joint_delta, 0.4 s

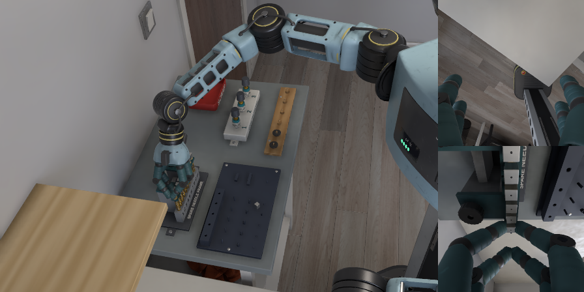R joints 91 60 -106 79 -68 55 45, 576 -316 122, 25 36 -90, -82 58 0, 4, tips 19 -10 131, 19 10 130, -19 6 130, -19 -4 131. L joints 151 46 -147 109 -55 75 -52, 443 260 285, 0 0 -100, 0 -100 0, 112, tips 19 66 131, 19 -66 131, -19 -66 131, -19 66 131. Torso joints 778. Base. Camera 628 460 1072, -16 -66 -73, -93 35 -11

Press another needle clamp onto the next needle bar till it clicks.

R495498500496501496496496t500509497i499485493m500488494r500512494 L498499501498500500500500 B500500500
